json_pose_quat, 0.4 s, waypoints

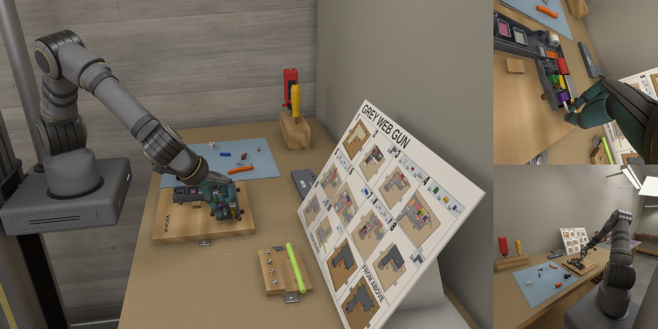R 450 -262 45, 9 -12 -99, 85 53 1, 0, tips 13 32 105, 14 47 106, 5 37 59. Base. Camera 450 -1081 535, 7 90 -42, 99 -10 -6
{"arm": {"position": [0.450, -0.262, 0.045], "rotation": [0.070, 0.485, 0.871, -0.033], "gripper": 0.000, "thumb": [0.013, 0.032, 0.105], "index": [0.014, 0.047, 0.106], "middle": [0.005, 0.037, 0.059]}, "base": [0.000, 0.000, 0.000]}

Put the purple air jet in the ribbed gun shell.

{"arm": {"position": [0.452, -0.265, 0.036], "rotation": [-0.016, 0.485, 0.874, -0.013], "thumb": [0.013, 0.035, 0.104], "index": [0.014, 0.043, 0.105], "middle": [0.005, 0.037, 0.060]}}
